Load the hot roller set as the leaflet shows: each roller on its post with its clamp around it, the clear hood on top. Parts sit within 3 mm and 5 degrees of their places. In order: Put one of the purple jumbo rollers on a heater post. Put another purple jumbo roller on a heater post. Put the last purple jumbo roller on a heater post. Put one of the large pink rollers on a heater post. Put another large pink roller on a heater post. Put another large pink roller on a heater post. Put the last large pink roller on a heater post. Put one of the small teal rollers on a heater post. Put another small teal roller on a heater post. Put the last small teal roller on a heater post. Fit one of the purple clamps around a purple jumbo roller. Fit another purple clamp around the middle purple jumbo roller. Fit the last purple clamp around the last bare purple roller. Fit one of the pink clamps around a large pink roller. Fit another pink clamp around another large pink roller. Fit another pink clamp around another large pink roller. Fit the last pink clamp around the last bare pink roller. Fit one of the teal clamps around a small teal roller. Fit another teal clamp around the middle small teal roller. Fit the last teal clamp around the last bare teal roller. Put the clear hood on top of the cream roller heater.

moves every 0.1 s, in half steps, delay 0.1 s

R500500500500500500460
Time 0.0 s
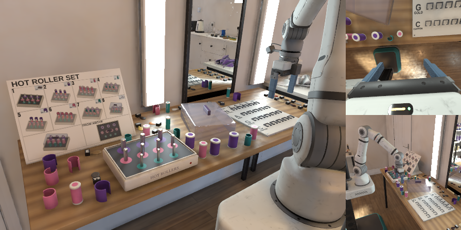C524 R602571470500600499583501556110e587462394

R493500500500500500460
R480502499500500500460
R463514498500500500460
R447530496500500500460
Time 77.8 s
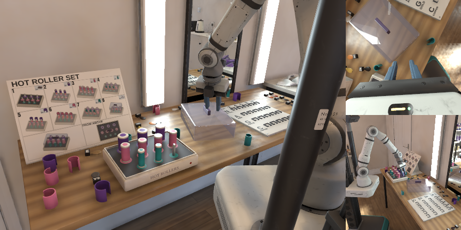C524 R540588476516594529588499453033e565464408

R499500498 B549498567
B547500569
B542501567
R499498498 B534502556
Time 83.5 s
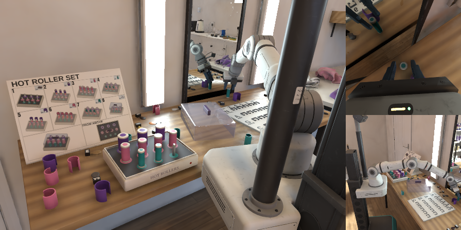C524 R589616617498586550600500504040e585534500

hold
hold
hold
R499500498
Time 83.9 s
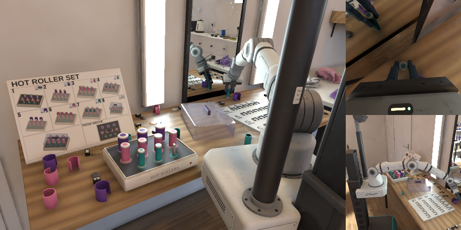C524 R589619617498586550600500504021e585535500

hold
R500498500
R500484500500500500490
R499468498
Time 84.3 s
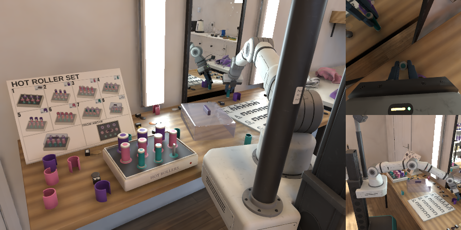C524 R589619617498586550600500504021e585535500

R493444490
R483430478
R461426454
R440438430
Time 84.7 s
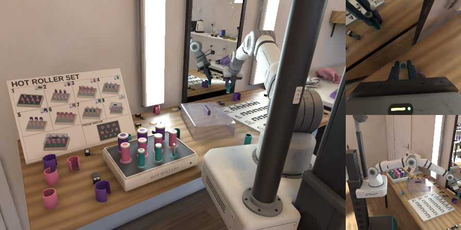C524 R587608615498586550600500504021e584526498

R427454414
R423470407
R422482405
R423488404
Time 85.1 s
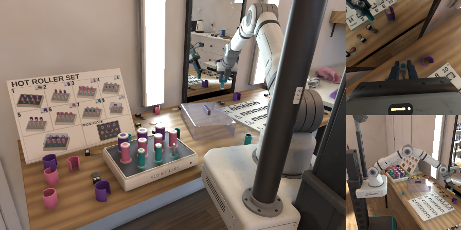C524 R573598598498586551600500504021e577503487

R425488403
R426488401
R429488398
R431488397
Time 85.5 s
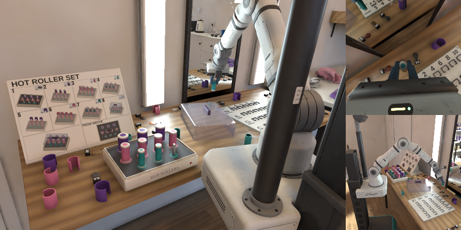C524 R556595577498586551600500504021e569488474

R432488396
R436488394
R439488392
R442488392498500501500
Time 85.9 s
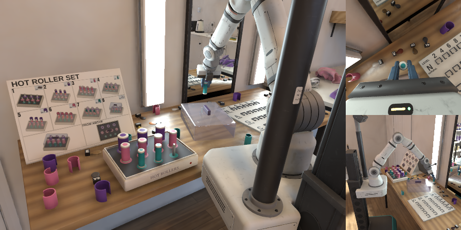C524 R542592555498586551600499504021e563478461

R443490391
R445490390
R448488388
R452488386
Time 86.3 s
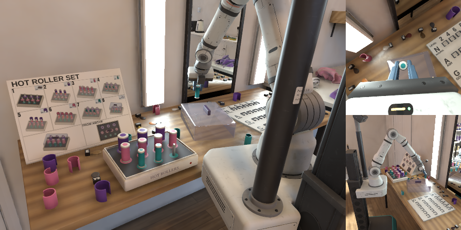C524 R530590532498586551600500504021e559470446

R455490384
R458490384497500499500
R460488383
R464488383
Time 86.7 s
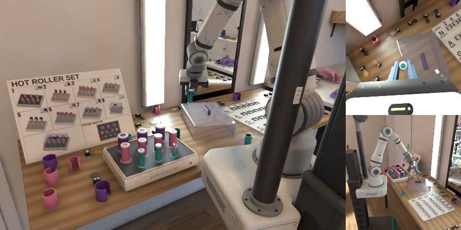C524 R519587505498586550600500504021e558463428

R466490382
R467490380
R471490378
R473488379
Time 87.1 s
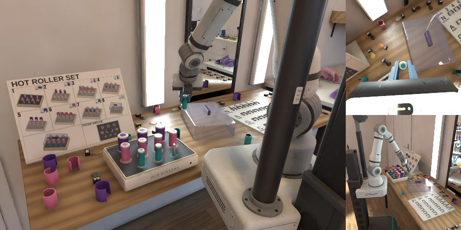C524 R513584483498586550600499504021e560461418

R476490379
R476492379
R477500381497500499500
R480510389
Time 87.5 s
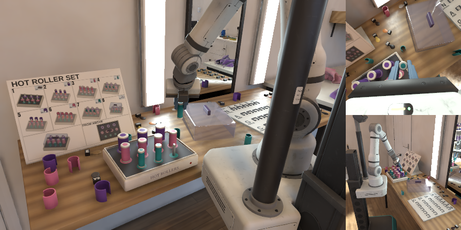C524 R508582457498586551600499504021e564459408

R484526410
R488538434
R492538462
R496532483
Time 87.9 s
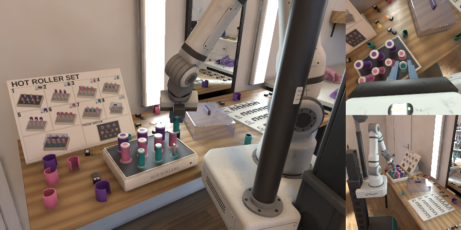C524 R504588437499586550600499504021e557460404

R498518494
R499506498
hold
hold
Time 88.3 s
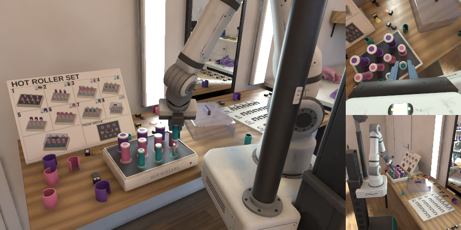C524 R504591435499587550600499504021e554461404

R498512501
R496524501
R497528499
R500528500
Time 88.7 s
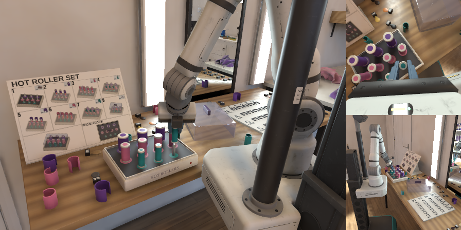C524 R504594436499587550600499504021e551462404

R500534500
R500542500
R500542500
R500536500
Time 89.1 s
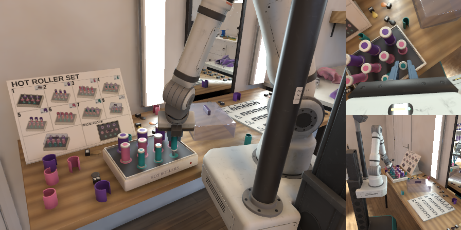C524 R504602436499587550600499504021e542465404

R500528500
R500518500
R500508500
R501506502
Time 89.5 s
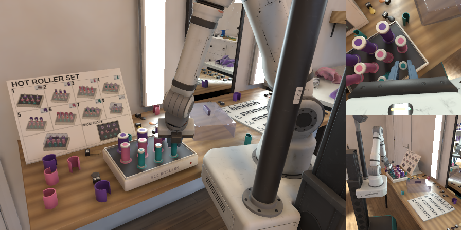C524 R504607435498586550600500504021e535468404

R501506502497500499500
hold
hold
R500506500499500498512
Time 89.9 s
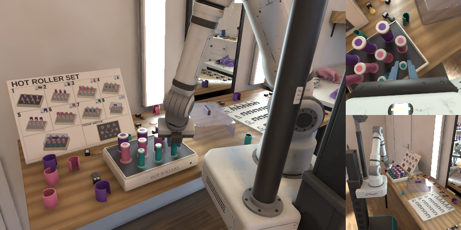C524 R504607436498587550600500504021e536468405

hold
hold
hold
R501496502
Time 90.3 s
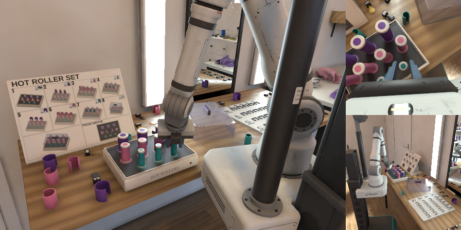C524 R503608436499587550600499504033e535469405

R500482500
R499464498498498501530
R495440492496488501500
R488426482492476498500
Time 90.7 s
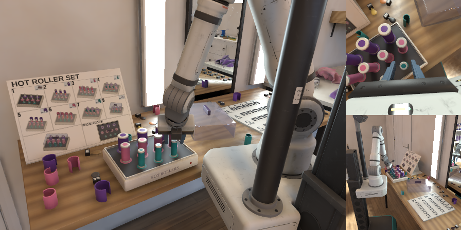C524 R503602435498587549600499506046e539466405

R468442451486464497500
R449470421483452497500
R434500407481444493500
R432520406479440490500
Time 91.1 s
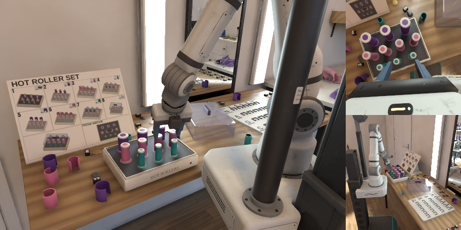C524 R495592423487592537594499534063e555461402

R424530413478436488500
R417532420479434485500
R412532431482434483500
R407532441484436482500
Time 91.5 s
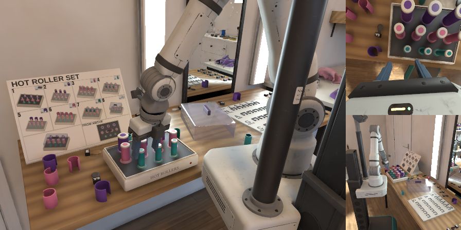C524 R479598406484598516568499573063e544464400

R403532454487440480500
R404534462490446480500
R419538471493454486500
R436540479495464489500
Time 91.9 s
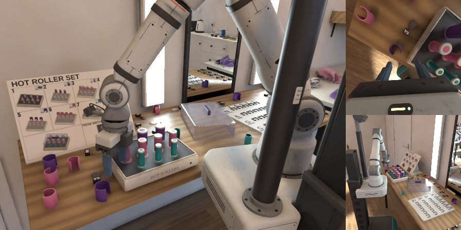C524 R459605396495600502533499594063e525474399

R462538489497476492500
R481534496499486496500
R494520499499494498500
hold
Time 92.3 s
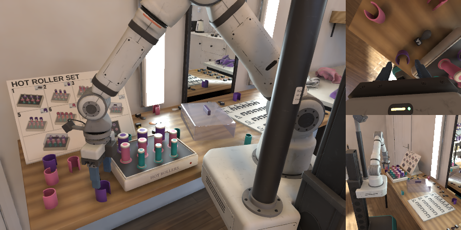C524 R452612394500600500517500599063e514483398

hold
hold
R499516498
R499532498500498500500
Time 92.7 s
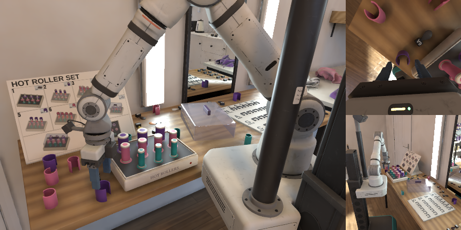C524 R452614394500600500517500599063e512485398

R499544498
R500546500
R500536500
R500522500
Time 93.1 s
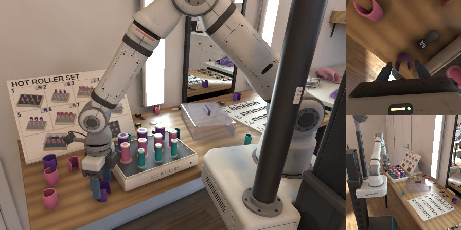C524 R452622394500600500516500599063e508489397

R500508500
hold
hold
R500500500500500500473
hold
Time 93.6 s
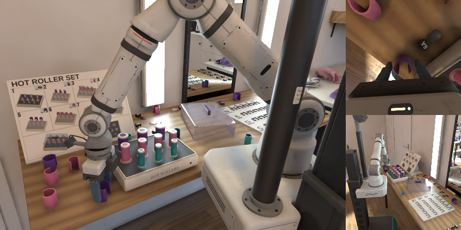C524 R451624394500600500516500599063e507490397

hold
hold
hold
hold
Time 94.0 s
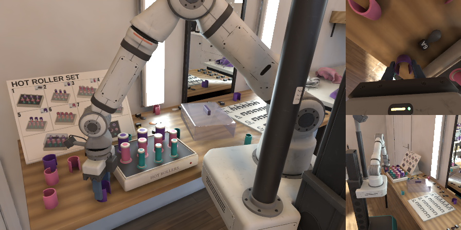C524 R451624394500600500516500599044e507490397

R502492499
R502478499
R499458506500506500500
R493438519500514500500
R488432536500522500500
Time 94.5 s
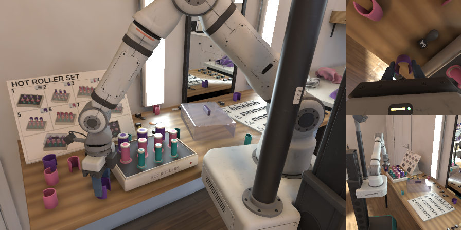C524 R451618394500600500519500598044e511486398

R481438558500530500500
R478448569502534499500
R482456574502534499500
R489460571500534500500
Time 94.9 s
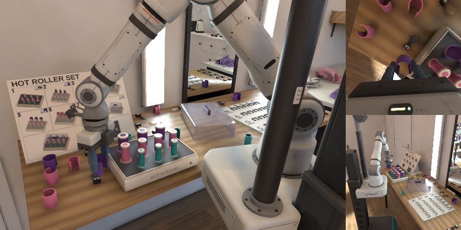C524 R448606405500600500537500593044e515483403

R497462572500536500500
R505464571500536500500
R516462568500534500500
R527462566500534500500
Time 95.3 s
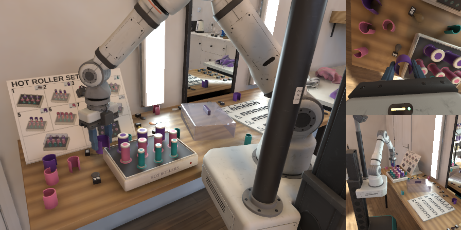C524 R447598420500600500560500580044e518480411

R537462567502534499500
R540468565502532499500
R541480559500526500500
R534498545499520498500
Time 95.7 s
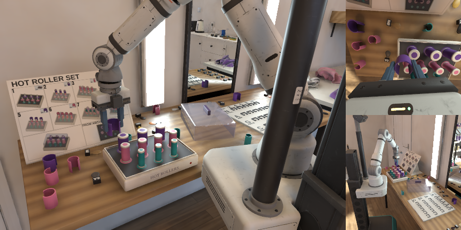C524 R455590436500600500579500561044e527474417

R520514527501514497500
R508518512
R502510503
R500502500501500502500
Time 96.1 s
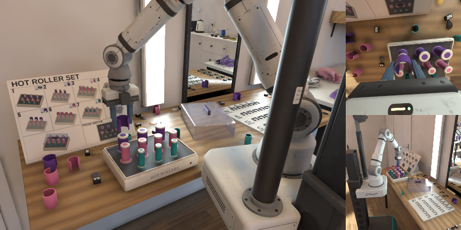C524 R459592441501600500584499554044e527475419

hold
hold
R499508498498500501500
R498516497
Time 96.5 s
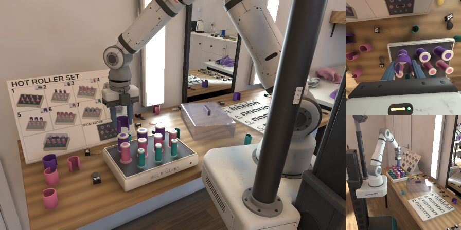C524 R459592441501600500584499554044e527475419

R498516497
R499514498
R502518499
R502526499
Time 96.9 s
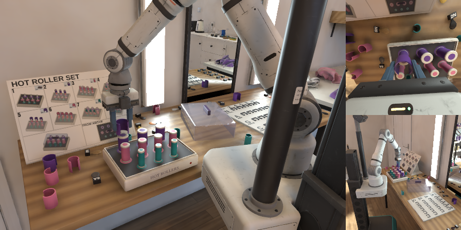C524 R458595440500600500584500554044e526476419

R500538500
R500548500500502500500
R500554500
R499552498
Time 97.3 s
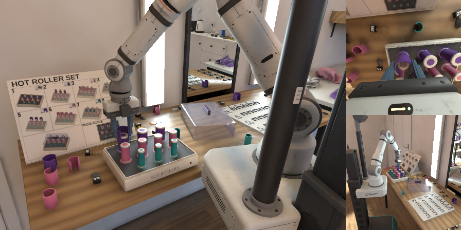C524 R459603440500600500585500553044e521479421

R499542498
R500530500
R500514500
hold
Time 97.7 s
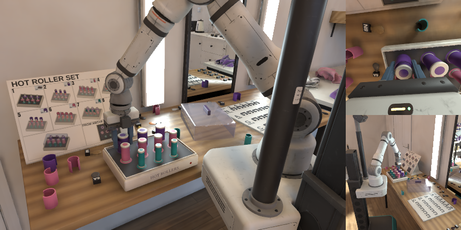C524 R458612440500600500585500553044e516483422

hold
R500504500498500501512
hold
hold
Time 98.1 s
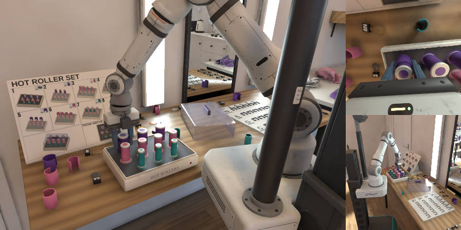C524 R458613440500600500585500553046e516483422

hold
R502490499
R500474500
R500452500500496500507
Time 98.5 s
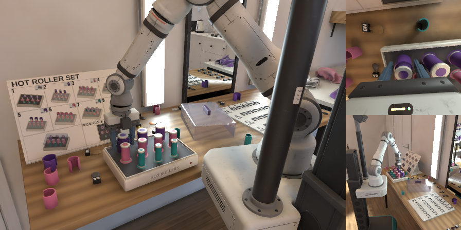C524 R459612440500600499585501553056e518482422

R497428499500490500500
R481418496500480500500
R455420489502466499500
R426442482502454499500
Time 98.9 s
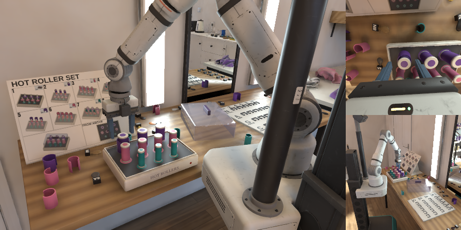C524 R456597440500600499578501562063e523477419

R405476476500448500500
R397506474500444500500
R395524475500442500500
R398532476500440500500
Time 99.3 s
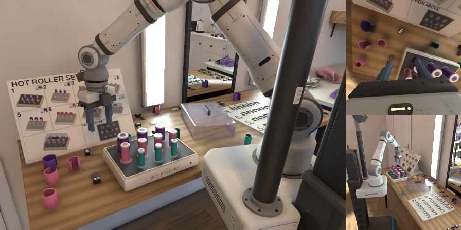C524 R439592435500600500553500585063e515484418

R398538476501440502500
R400542475501442502500
R404544477501446502500
R413544480501454502500
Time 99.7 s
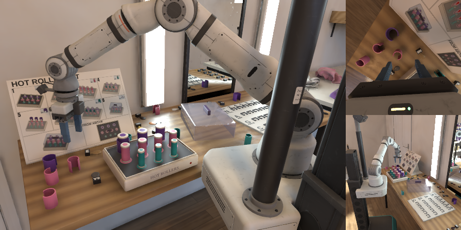C524 R414601430501600500507500600063e496506415

R427544483499464503500
R446542487499476503500
R468536492501484502500
R486524497500490500500
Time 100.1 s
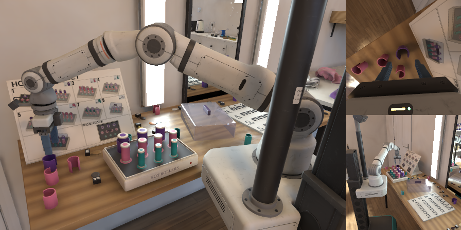C524 R400610426500600500483500599063e487523414

hold
hold
R500500500
hold
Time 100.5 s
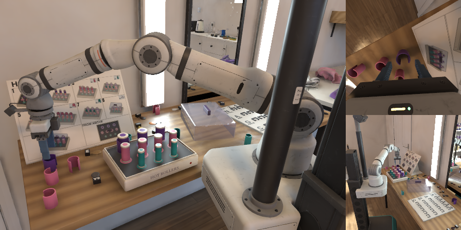C524 R399612426500600500480500598063e487525414

R497508499501506502500
R496522498501514502500
R496538498500514500500
R497548499500508500500
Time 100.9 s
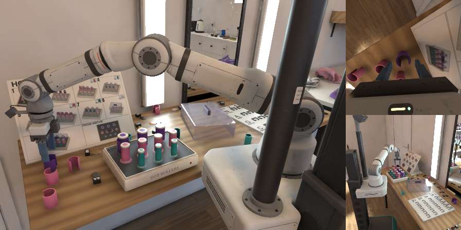C524 R399616426500600500486500599063e486526414

R498544501
R500532500
R500514500500500500473
hold
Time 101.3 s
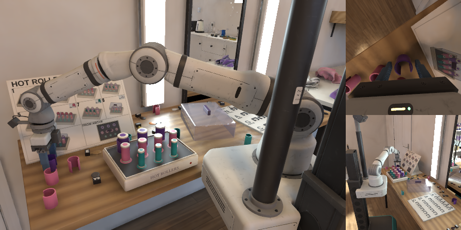C524 R398624426500600500488500599063e485531414

hold
R500500500
hold
hold
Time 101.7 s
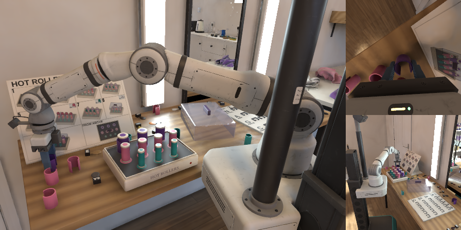C524 R399624426500600500488500599044e485532414

R500492500
R500476500500500500490
R506452501498506501500
R512428504500516500500
R530414509500528500500
